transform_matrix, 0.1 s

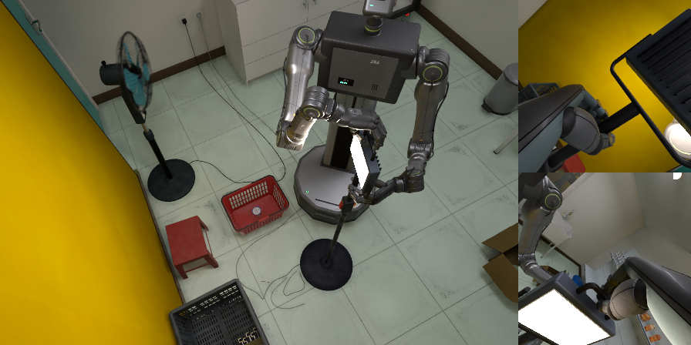R 563 92 1524, 20 45 -87, -40 85 35, 2, tips 18 47 148, 25 64 150, 5 69 149, -15 70 145, -33 65 130. L 566 89 1225, -8 -100 0, -100 8 0, 17, tips 18 -36 149, 25 -71 150, 5 -72 149, -15 -73 145, -33 -74 130. Camera 1272 26 2496, -44 -22 -87, -32 94 -7
right matrix: -0.896 -0.396 0.202 0.563 -0.273 0.849 0.453 0.092 -0.351 0.350 -0.868 1.524; gripper: 0.002; thumb: 0.018 0.047 0.148; index: 0.025 0.064 0.150; middle: 0.005 0.069 0.149; ring: -0.015 0.070 0.145; little: -0.033 0.065 0.130
left matrix: 0.000 -0.996 -0.084 0.566 0.000 0.084 -0.996 0.089 1.000 0.000 0.000 1.225; gripper: 0.017; thumb: 0.018 -0.036 0.149; index: 0.025 -0.071 0.150; middle: 0.005 -0.072 0.149; ring: -0.015 -0.073 0.145; little: -0.033 -0.074 0.130

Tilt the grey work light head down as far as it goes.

right matrix: -0.913 -0.376 0.160 0.569 -0.238 0.808 0.539 0.080 -0.332 0.453 -0.827 1.522; gripper: 0.000; thumb: 0.019 0.062 0.142; index: 0.024 0.050 0.146; middle: 0.005 0.064 0.147; ring: -0.015 0.066 0.144; little: -0.033 0.061 0.130
left matrix: 0.000 -0.996 -0.084 0.565 -0.001 0.084 -0.996 0.088 1.000 0.000 -0.001 1.225; gripper: 0.001; thumb: 0.018 -0.037 0.148; index: 0.025 -0.069 0.149; middle: 0.005 -0.066 0.148; little: -0.032 -0.068 0.130
